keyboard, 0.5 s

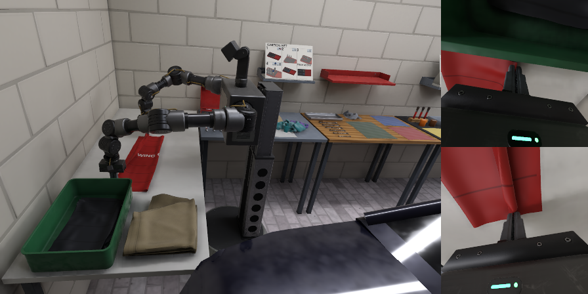R -456 784 1649, 0 100 0, -100 0 -5, 2. L -465 784 1049, -1 100 0, -100 0 -5, 2. Base. Camera 1626, 3 46 89, 100 -7 0

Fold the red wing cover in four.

R> x2 L> a1 w1 x2
